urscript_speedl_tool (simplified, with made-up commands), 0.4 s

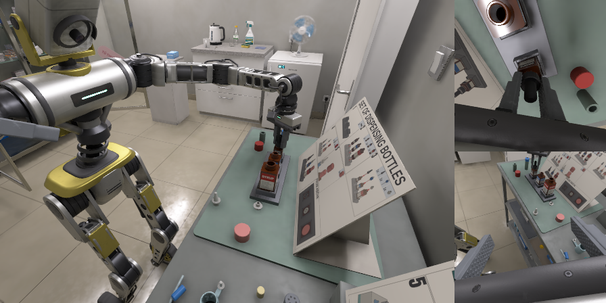R -303 182 321, 67 52 52, 72 -31 -62, 110. L 189 430 687, 0 100 0, -58 0 81, 25. Camera 525, 0 56 83, 100 0 0

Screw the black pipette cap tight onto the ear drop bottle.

right: speedl(in_tool([0.000, 0.000, 0.000, 0.00, 0.00, 0.00]), a=5)
right: rq_move(0)
left: speedl(in_tool([-0.001, -0.003, 0.003, -0.01, -0.01, 2.15]), a=5)
left: rq_move(255)
